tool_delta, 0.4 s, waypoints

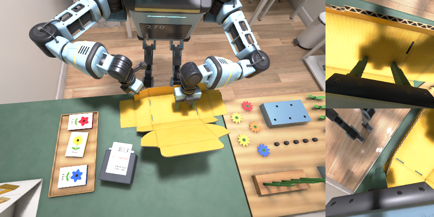R -102 659 383, 16 98 10, 80 -7 -59, 0. L 132 691 318, 3 97 -23, 99 0 11, 66. Base. Camera 707, 3 91 41, 100 -4 0

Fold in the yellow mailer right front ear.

R480559506497497485500 L505500521500502500501 B500500500
